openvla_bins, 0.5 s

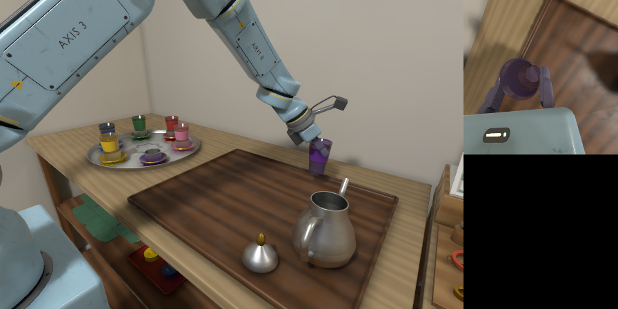R 228 -9 603, 64 71 29, -1 39 -92, 54. Base. Camera 346, 0 -92 -39

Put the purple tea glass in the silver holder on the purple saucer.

36 105 153 128 116 123 159 128 128 128
